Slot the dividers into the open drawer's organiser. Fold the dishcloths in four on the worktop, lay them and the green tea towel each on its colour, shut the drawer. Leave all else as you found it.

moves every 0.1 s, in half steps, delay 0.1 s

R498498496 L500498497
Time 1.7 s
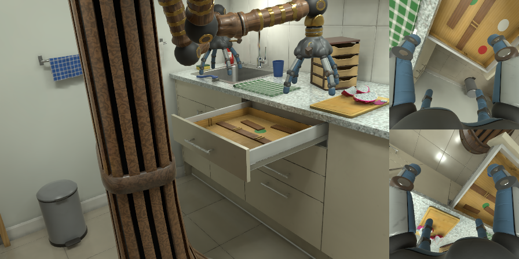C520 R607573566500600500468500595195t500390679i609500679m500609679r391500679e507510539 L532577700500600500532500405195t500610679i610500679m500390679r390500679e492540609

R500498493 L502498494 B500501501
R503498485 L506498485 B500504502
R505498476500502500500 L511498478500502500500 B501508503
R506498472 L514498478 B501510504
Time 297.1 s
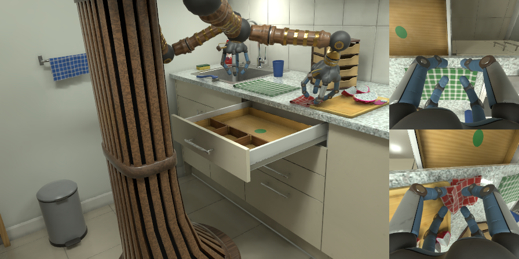C520 R635604633484590541524464590057t500461679i538500679m500538679r462500679e547524633 L555587726500600500403500523049t500535679i535500679m500465679r466500679e457554726

R498502499
hold
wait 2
R498500499
R498502499
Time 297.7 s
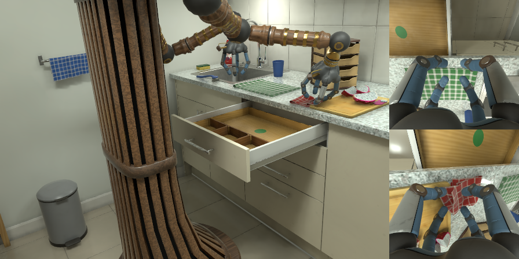C520 R635605633484590541524464590057t500461679i538500679m500538679r462500679e547524633 L555587726500600500403500523049t500535679i535500679m500465679r466500679e457554726

hold
R498502499
R498502499
R498502499
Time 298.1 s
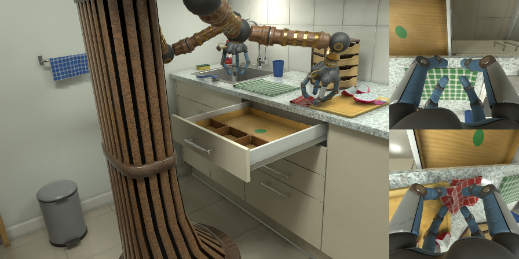C520 R635605633484590541524464590057t500461679i538500679m500538679r462500679e547524633 L555587726500600500403500523049t500535679i535500679m500465679r466500679e457554726

hold
hold
R498502499
R494500501t500499500
R492500504
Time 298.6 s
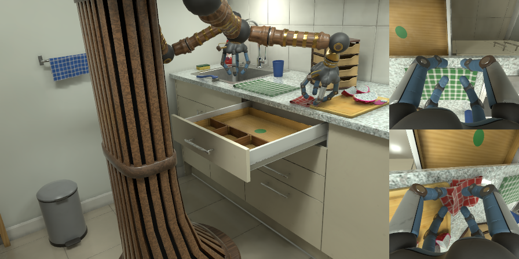C520 R635606634484590540524464590056t500462678i538500679m500538679r462500679e547525633 L555587726500600500403500523049t500535679i535500679m500465679r466500679e457554726

R491500506t500498501
R490500507
R491500508
R491500508t500498501
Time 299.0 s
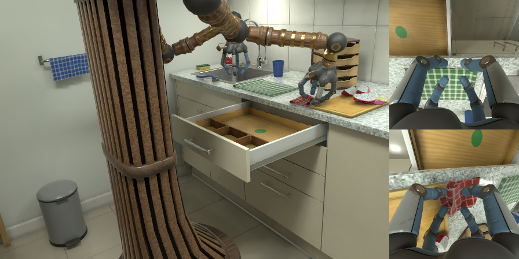C520 R633606635484590540524464590057t500462679i538500679m500538679r462500679e545525634 L555587726500600500403500523049t500535679i535500679m500465679r466500679e457554726

R488500509
R488500509
R490502510t500498501
R490502510
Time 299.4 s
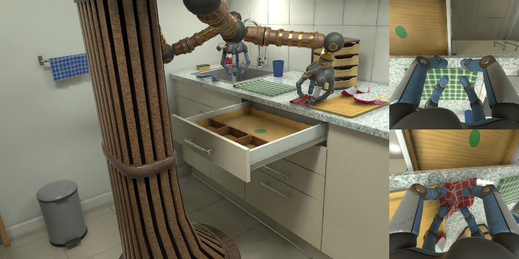C520 R631606638484590540524464590057t500462679i538500679m500538679r462500679e543525634 L555588726500600500403500523049t500535679i535500679m500465679r466500679e457554726

R488502509
R490500507
R492498507t500500499e498492503
R494498505t500501499
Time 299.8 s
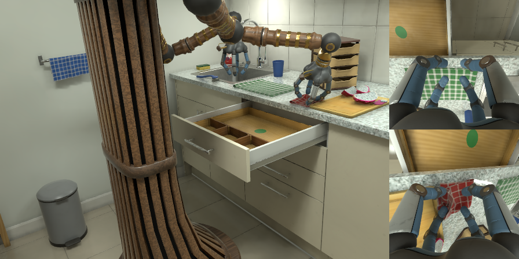C520 R629606640484590540524464590059t500460680i538500679m500538679r462500679e540525635 L555588726500600500403500523049t500535679i535500679m500465679r466500679e457554726

R496498502
hold
hold
R500498497497500500500t500501500i499500500m500499500r501500500
R500498500494500498500t500504499i495500498m500495498r505500498
